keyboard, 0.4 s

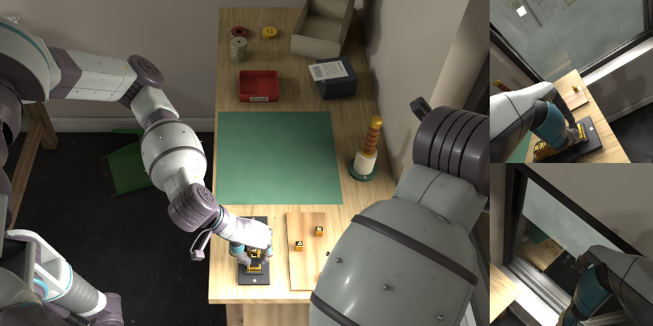R 345 653 402, 0 100 0, 98 0 18, 119, tips 21 -14 152, 30 130 154, 6 130 155. L 30 1178 629, 10 100 0, -99 9 -8, 4, tips 22 -40 153, 24 -74 155, 9 -56 79. Base. Camera 1244, 0 78 62, 100 -1 0

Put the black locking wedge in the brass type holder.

L> d1 r1 s1 l2 x4
